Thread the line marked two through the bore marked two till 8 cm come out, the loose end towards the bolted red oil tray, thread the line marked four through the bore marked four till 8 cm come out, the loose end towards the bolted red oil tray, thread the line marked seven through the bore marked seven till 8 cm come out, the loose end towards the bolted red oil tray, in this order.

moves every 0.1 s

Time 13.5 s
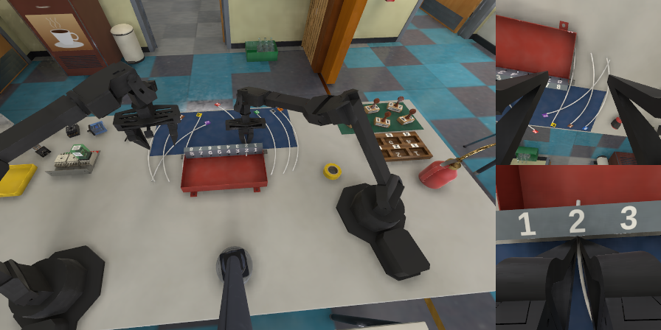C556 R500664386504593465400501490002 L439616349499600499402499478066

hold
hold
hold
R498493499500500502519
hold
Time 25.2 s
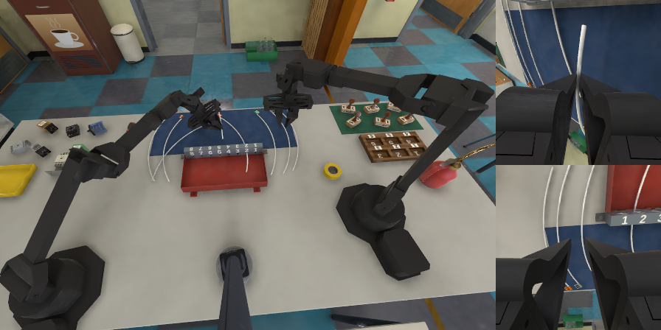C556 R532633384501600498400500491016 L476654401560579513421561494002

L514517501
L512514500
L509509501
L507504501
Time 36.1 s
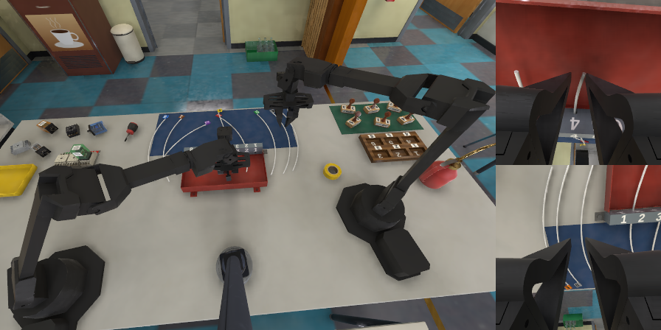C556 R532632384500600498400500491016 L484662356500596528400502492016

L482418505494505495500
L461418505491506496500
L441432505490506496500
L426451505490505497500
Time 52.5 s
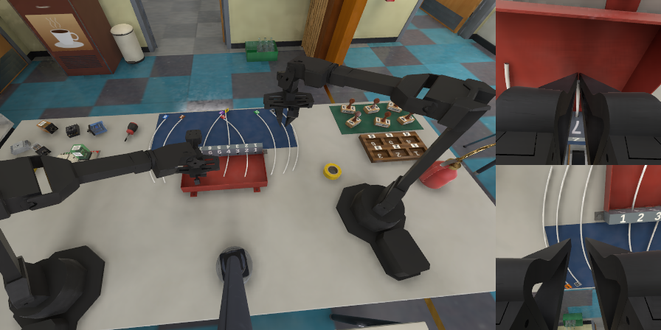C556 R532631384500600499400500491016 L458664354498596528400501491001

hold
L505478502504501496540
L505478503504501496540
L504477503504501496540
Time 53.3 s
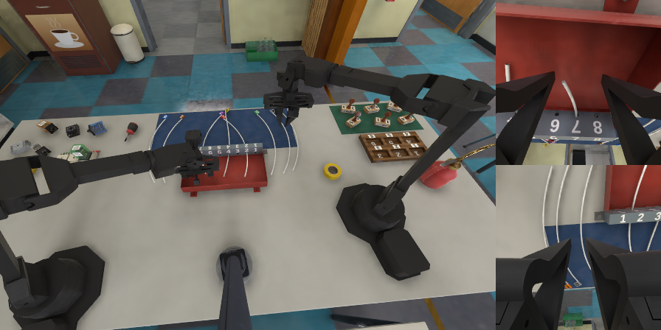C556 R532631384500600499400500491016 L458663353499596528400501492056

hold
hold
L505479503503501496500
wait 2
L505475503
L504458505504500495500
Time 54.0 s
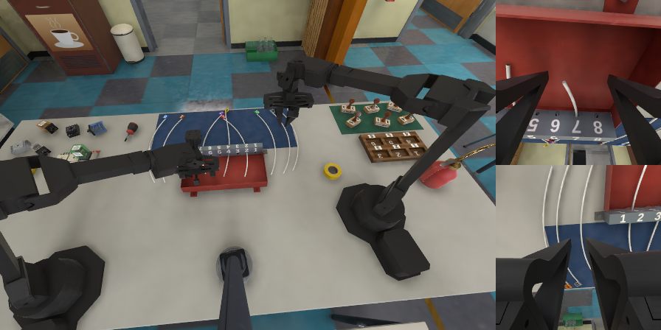C556 R532631384500600499400500491016 L458663353499596528400501492066

L502438506505499495500
L489422504504499496500
L473417499503499497500
L455425496
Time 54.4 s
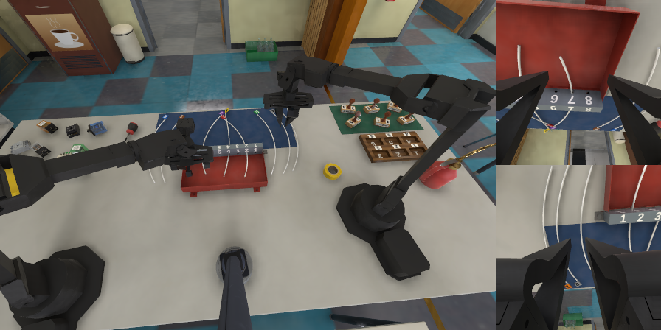C556 R532631384500600499400500491016 L454648353498596528400501492066

L442437495502499498500
L436451495
L437459496
L444465496
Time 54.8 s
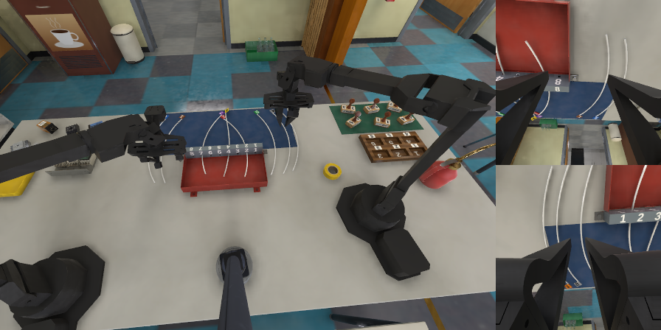C556 R532631384500600499400500491016 L435636352498596528400500492066

L454470497
L469476497
hold
hold
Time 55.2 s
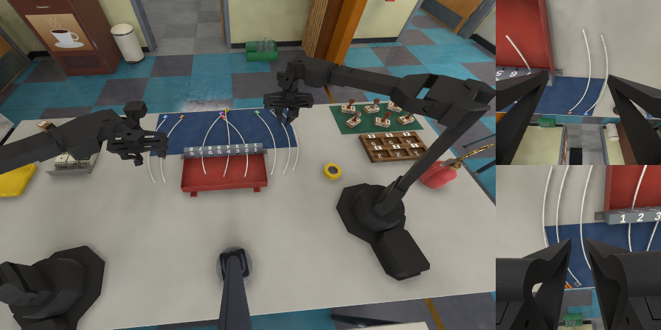C556 R532631384500600499400500491016 L426633351498596528400501491066

hold
R499489500502500502540
R499489500502500502540
R499489500502500502540
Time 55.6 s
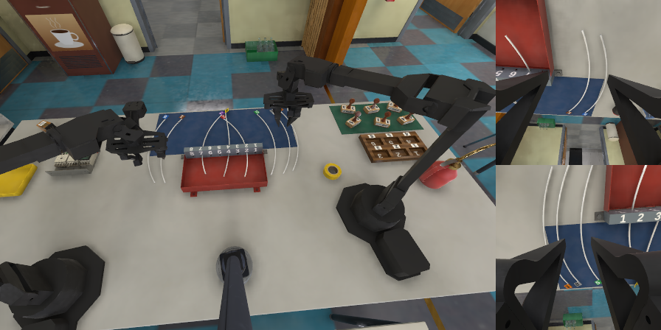C556 R532631384500600499400500491033 L426633351498596528400501491066

R499489501502500502538
hold
hold
hold
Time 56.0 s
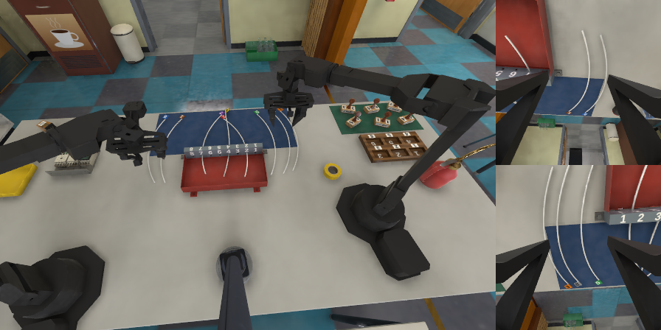C556 R532631384500600499400500491066 L426633351498596528400501491066

R499490501
hold
hold
hold
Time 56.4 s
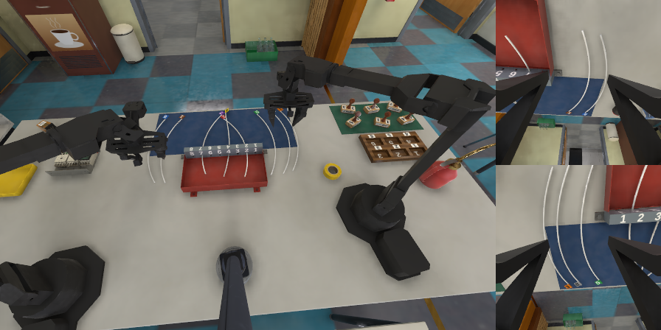C556 R532631384500600499400500491066 L426633351498596528400501491066

hold
hold
hold
hold
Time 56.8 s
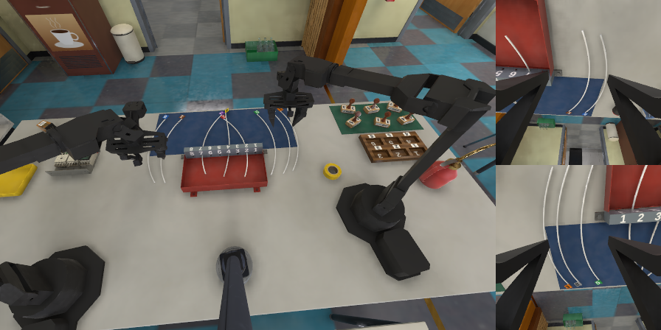C556 R532631384500600499400500491066 L426633351498596528400501491066

done
